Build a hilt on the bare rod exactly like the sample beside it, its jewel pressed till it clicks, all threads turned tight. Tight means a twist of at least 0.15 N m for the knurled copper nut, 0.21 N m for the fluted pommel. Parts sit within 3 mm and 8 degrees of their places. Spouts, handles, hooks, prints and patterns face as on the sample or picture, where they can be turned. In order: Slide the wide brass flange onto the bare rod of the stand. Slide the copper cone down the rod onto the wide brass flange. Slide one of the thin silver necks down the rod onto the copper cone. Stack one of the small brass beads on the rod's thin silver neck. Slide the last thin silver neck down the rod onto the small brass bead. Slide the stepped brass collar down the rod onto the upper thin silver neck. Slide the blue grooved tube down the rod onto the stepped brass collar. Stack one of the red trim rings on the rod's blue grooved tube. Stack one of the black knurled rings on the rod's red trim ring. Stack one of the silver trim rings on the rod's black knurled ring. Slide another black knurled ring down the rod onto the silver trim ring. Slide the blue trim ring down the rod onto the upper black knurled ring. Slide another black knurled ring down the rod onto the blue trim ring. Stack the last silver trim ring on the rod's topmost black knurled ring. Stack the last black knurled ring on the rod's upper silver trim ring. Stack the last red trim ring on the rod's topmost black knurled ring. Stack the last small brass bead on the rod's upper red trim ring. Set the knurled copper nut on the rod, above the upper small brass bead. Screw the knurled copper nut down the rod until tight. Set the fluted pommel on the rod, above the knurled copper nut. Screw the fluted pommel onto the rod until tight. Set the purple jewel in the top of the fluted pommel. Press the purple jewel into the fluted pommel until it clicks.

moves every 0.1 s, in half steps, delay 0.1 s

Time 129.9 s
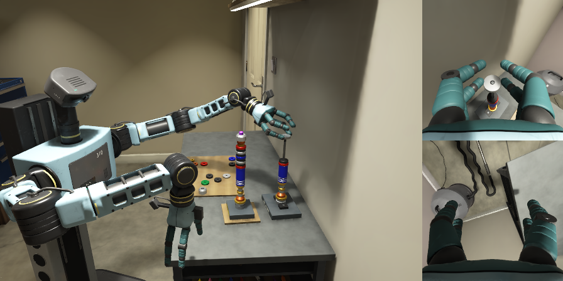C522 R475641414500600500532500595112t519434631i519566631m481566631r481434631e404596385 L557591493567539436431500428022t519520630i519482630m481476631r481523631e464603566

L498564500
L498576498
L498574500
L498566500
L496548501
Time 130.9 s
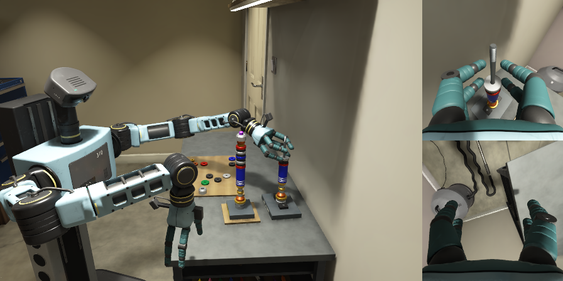C522 R474641414500600500532500595112t519434631i519566631m481566631r481434631e404596385 L558611493567539436431500428022t519520630i519482630m481477631r481524631e463613572

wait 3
Lt500501500i500498500m500503499r500496499
Lt500506501i500493501m500498500r500501500
Lt500509501i500489501m500494500r500506500
Lt500509501i500490501m500493501r500506501
Lr500506500
Lr500503500
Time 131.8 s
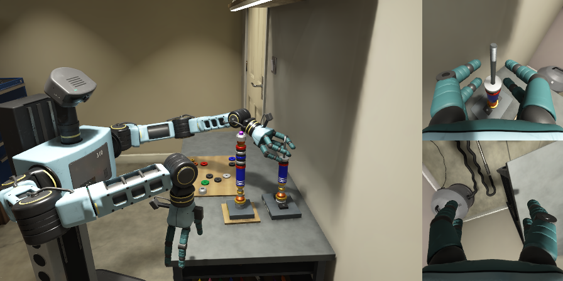C522 R475641414500600500532500595112t519434631i519566631m481566631r481434631e404596385 L558611493567539436431500428041t519529631i519472631m481471631r481529631e463613572

Lm500499500
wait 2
L485498510
L470500525
L447504549
L426512567500498502500
L413532579503490504500
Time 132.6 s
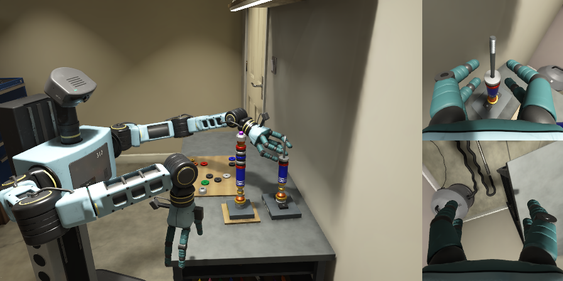C522 R475641413500600500532500595112t519434631i519566631m481566631r481434631e404596385 L554611496567539436431500428044t519531631i519470631m481470631r481531631e460613578

L410550579503484508500
L409566578506480509500
L411574575506478511500
L411578575506476511500
L411578575506476511500
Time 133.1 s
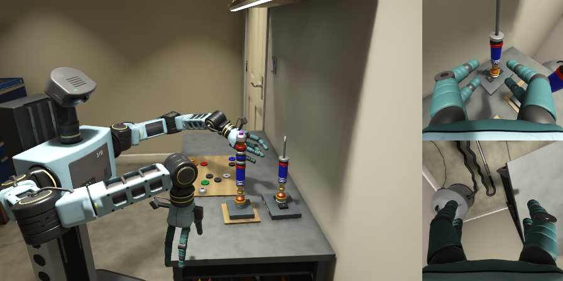C522 R475641414500600500532500595112t519434631i519566631m481566631r481434631e404596385 L536621513572542445440500420044t519531631i519470631m481470631r481531631e445615598

L409578576506474511500
L409578576506474511500
L411578575506474511500
L413576575506476511500
L415576573506476511500
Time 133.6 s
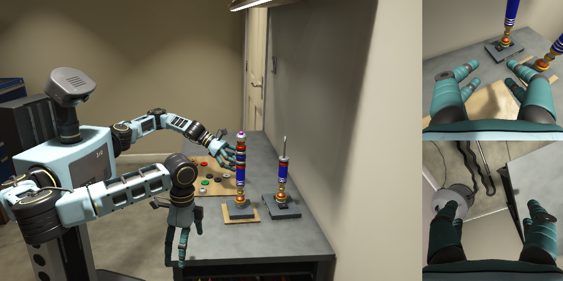C522 R475641414500600500532500595112t519434631i519566631m481566631r481434631e404596385 L518638529578549461455499410044t519531631i519470631m481470631r481531631e427613610

L418570570506478509500
L432558556505482507500e434486517
L450542541503486506500
L471524523
L485512510
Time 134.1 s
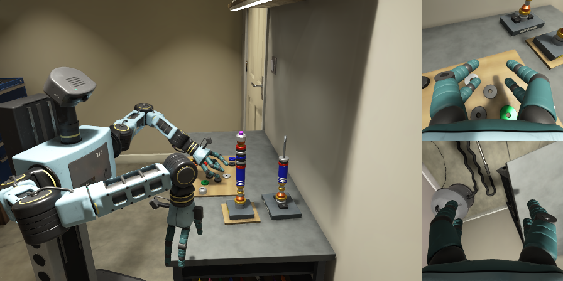C522 R474641414500600500532500595112t519434631i519566631m481566631r481434631e404596385 L503651543580555474469500405044t519531631i519470631m481470631r481531631e411609615

hold
hold
hold
L498512500t500499500i500502500m500501500r500499500
L498524500500498502500t500496499i500507499m500507499r500494499
L498530500t500499500i500501500m500501500r500499500
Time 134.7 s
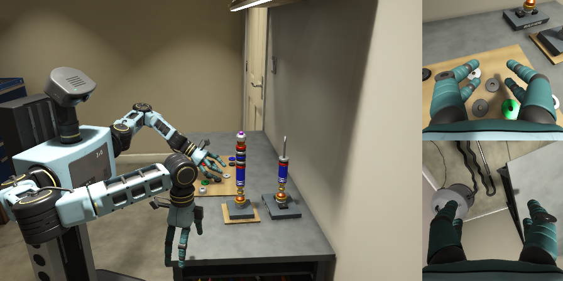C522 R475641414500600500532500595112t519434631i519566631m481566631r481434631e404596385 L502653544579556476471500404044t519530631i519470631m481470631r481531631e409608615

L498528500t500499500r500499500
L496518501m500498500
hold
hold
hold
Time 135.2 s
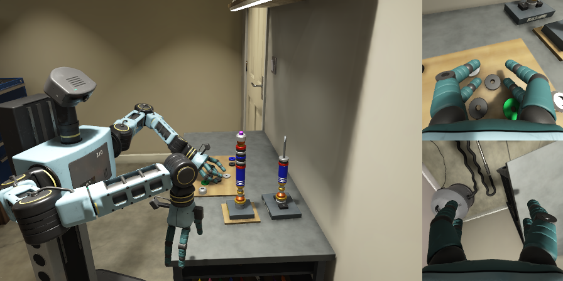C522 R475641414500600500532500595112t519434631i519566631m481566631r481434631e404596385 L501658544579556476471500404041t519528631i519472631m481471631r481528631e410609615

hold
L500502498t500488500i500512500m500512500r500488500
L500504498502502498500
Lt500489500i500512500m500512500r500488500
Lt500500499i500503499m500503499r500497499
Lt500501499i500502498m500505498r500495498
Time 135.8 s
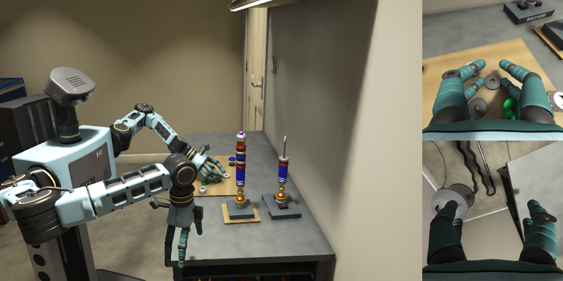C522 R474641414500600500532500595112t519434631i519566631m481566631r481434631e404596385 L501659544579556476471500404019t519517631i519482631m481478632r481522632e411609615

hold
Lm500505498
hold
hold
L500488500
L502468498
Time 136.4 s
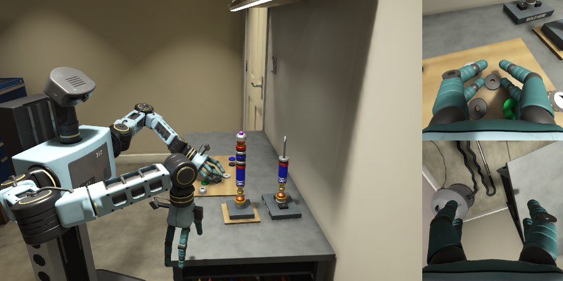C522 R474641414500600500532500595112t519434631i519566631m481566631r481434631e404596385 L501659544579556476471500404018t519518630i519484629m481478631r481522631e411609615

L512436488
L524412476500502500500
L540398461500504500500
L551392451500506500500
L558392446500508500500
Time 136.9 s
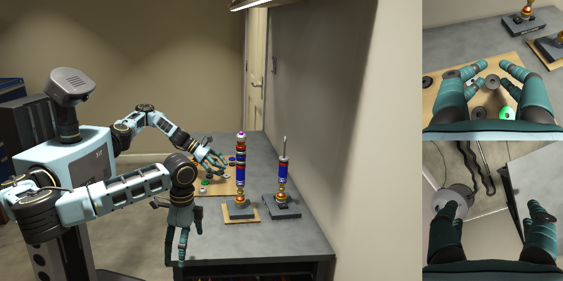C522 R474641414500600500532500595112t519434631i519566631m481566631r481434631e404596385 L505646541579556475470500405018t519518630i519484629m481478631r481522631e414609614

L560390444500508498500
L559390442500508498500
L559390442500508498500
Re502498502 L559392442500508498500e597496436
L559392442500508498500e590486431
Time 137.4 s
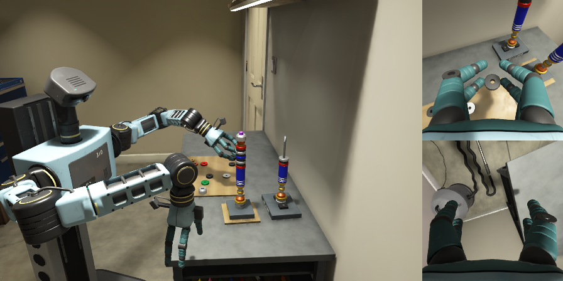C522 R475641414500600500532500595112t519434631i519566631m481566631r481434631e404596385 L518624529577557471465501406018t519518630i519484629m481478631r481522631e434613606

L559392442500506498500
L559390442500506498500
L559390442500506498500
L561392441500506498500
L565400439500506498500
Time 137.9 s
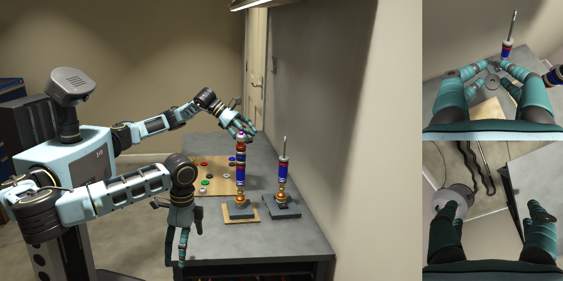C522 R475641414500600500532500595112t519434631i519566631m481566631r481434631e404596385 L532601517575557467460500409018t519518630i519484629m481478631r481522631e452608590

L572414434499508496500
L583438424499508496500
L592462418499506496500
L594486416499506496500
L590502421499504496500
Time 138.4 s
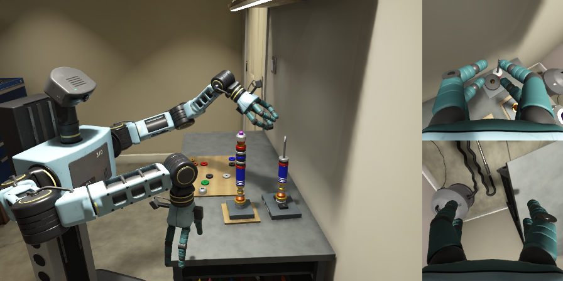C522 R475641414500600500532500595112t519434631i519566631m481566631r481434631e404596385 L548585502573557462454500411018t519518630i519484629m481478631r481522631e463598566

L573508438
L552506457499502496500
L529504477
hold
hold
